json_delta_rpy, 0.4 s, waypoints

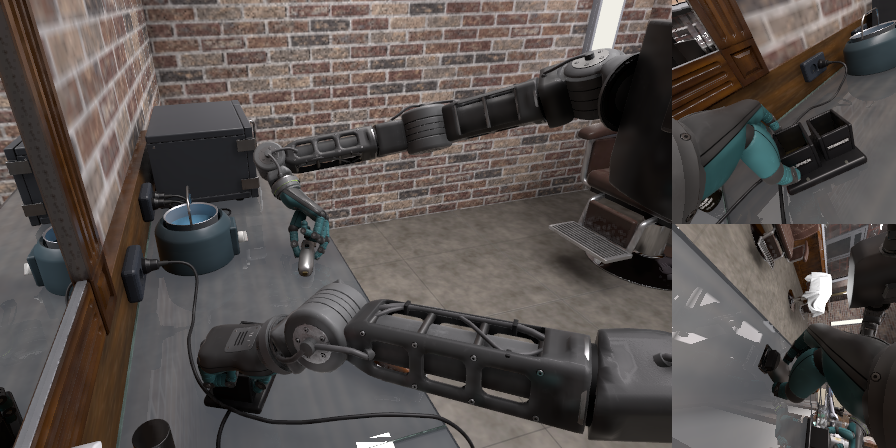R 572 -360 19, 27 58 -77, -91 42 0, 14, tips 15 26 124, 16 68 125, 6 43 69, -10 40 61. L 740 -16 46, 14 -29 -95, -89 39 -25, 35, tips 16 -11 124, 16 -79 125, 6 -44 67, -10 -40 60. Base. Camera 705 449 509, -21 -86 -46, -97 24 -1

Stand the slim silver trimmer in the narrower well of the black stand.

{"right": {"position": {"x": 0.0, "y": 0.0, "z": 6.0}, "rotation": {"roll": 0.2, "pitch": 0.0, "yaw": -0.1}, "grip": 0.00, "thumb": {"thumb_x": 2.2, "thumb_y": 26.3, "thumb_z": -9.0}, "index": {"index_x": 3.0, "index_y": -26.7, "index_z": -10.0}, "middle": {"middle_x": 0.0, "middle_y": 0.0, "middle_z": -3.8}, "ring": {"ring_x": 0.0, "ring_y": 1.0, "ring_z": -3.6}}, "left": {"position": {"x": 0.1, "y": 0.0, "z": -1.0}, "rotation": {"roll": -0.2, "pitch": -0.2, "yaw": 0.4}, "grip": 0.21, "thumb": {"thumb_x": 1.5, "thumb_y": -29.6, "thumb_z": -6.0}, "index": {"index_x": 2.4, "index_y": 29.1, "index_z": -7.2}, "middle": {"middle_x": 0.0, "middle_y": 0.0, "middle_z": -3.0}, "ring": {"ring_x": 0.0, "ring_y": -1.0, "ring_z": -3.0}}, "base": {"forward": -0.4, "left": 0.0, "turn_left": 0.0}}
